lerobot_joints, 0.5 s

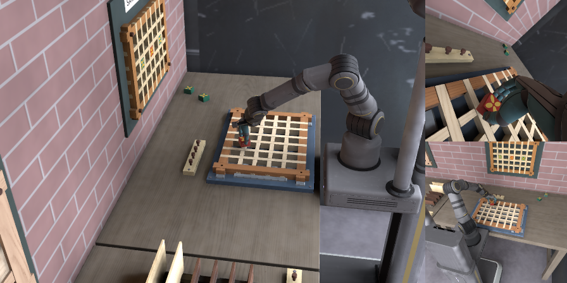R joints -57 29 -56 115 -19 38 88, 473 -39 69, 1 1 -100, 39 -92 0, 31, tips 12 18 104, 17 61 105, 3 61 105. Torso joints 522. Base. Camera 285 1535 1072, 16 -83 -54, -98 -18 -2
{"j1.pos": -57.4, "j2.pos": 28.9, "j3.pos": -56.4, "j4.pos": 115.1, "j5.pos": -18.5, "j6.pos": 38.1, "j7.pos": 88.2, "grip.pos": 38, "thumb_x.pos": 12.2, "thumb_y.pos": 17.6, "thumb_z.pos": 104.4, "index_x.pos": 17.3, "index_y.pos": 60.7, "index_z.pos": 105.4, "middle_x.pos": 3.5, "middle_y.pos": 61.4, "middle_z.pos": 105.0, "t1.pos": 521.7, "forward.pos": 0.0, "left.pos": 0.0, "turn_left.pos": 0.0}

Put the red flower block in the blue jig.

{"j1.pos": -57.0, "j2.pos": 27.6, "j3.pos": -65.5, "j4.pos": 124.4, "j5.pos": -17.9, "j6.pos": 40.5, "j7.pos": 97.7, "grip.pos": 20, "thumb_x.pos": 14.5, "thumb_y.pos": 41.5, "thumb_z.pos": 97.6, "index_x.pos": 16.9, "index_y.pos": 44.7, "index_z.pos": 101.4, "middle_x.pos": 3.7, "middle_y.pos": 53.6, "middle_z.pos": 102.9, "t1.pos": 521.6, "forward.pos": 0.0, "left.pos": -0.1, "turn_left.pos": 0.0}
